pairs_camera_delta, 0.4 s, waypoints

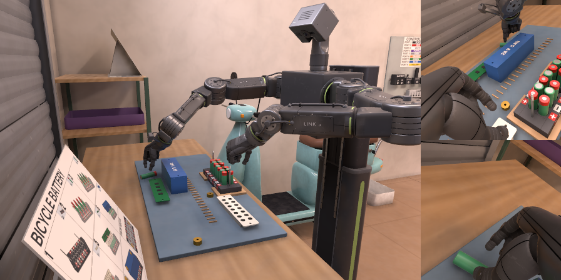R -241 103 1187, -20 98 9, -62 -20 76, 14, tips 12 21 104, 13 58 106, 6 36 62, -8 34 55, -18 33 50. L 86 66 942, 8 75 65, 99 3 -16, 13, tips 13 -21 104, 13 -57 106, 5 -36 62, -8 -34 55, -18 -33 50. Base. Camera 461, -1 -97 -26

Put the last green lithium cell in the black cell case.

R: position x=+0 y=+28 z=+8 rotation rx=+0.1 ry=+0.1 rz=+0.0 grip=+1 thumb thumb_x=+0 thumb_y=+0 thumb_z=+0 index index_x=-1 index_y=+0 index_z=+0 middle middle_x=+0 middle_y=-1 middle_z=-1 ring ring_x=+0 ring_y=+0 ring_z=+0 little little_x=+0 little_y=+0 little_z=+0 | L: position x=+0 y=+0 z=+0 grip=+1 thumb thumb_x=+1 thumb_y=+0 thumb_z=+0 index index_x=+0 index_y=+0 index_z=+0 middle middle_x=+0 middle_y=+0 middle_z=+0 ring ring_x=+0 ring_y=+0 ring_z=+0 little little_x=+0 little_y=+0 little_z=+0 | base forward=+0 left=+0 turn_left=+0.0
